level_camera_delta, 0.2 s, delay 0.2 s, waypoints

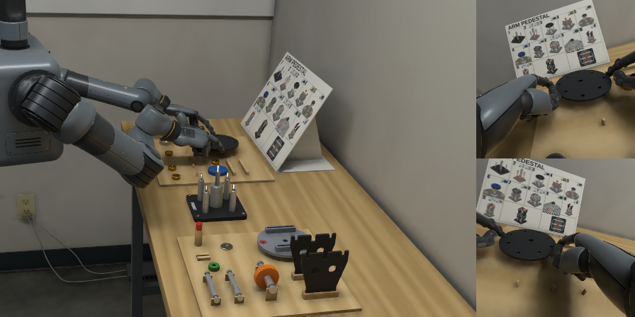R -58 839 1998, 23 89 40, 97 -23 -4, 0, tips 35 77 94, 30 110 120, 6 41 65, -13 38 59. L -89 839 2135, 37 89 -27, -87 23 -43, 0, tips 35 -77 94, 29 -110 121, 6 -40 65, -13 -37 59. Base. Camera 1723, 2 39 92, 100 -6 0

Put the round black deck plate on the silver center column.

R527497458500497500500t499501500i500498501m500500500r500500499 L522498448500495500500t500501500i500501500m500500500r500500501
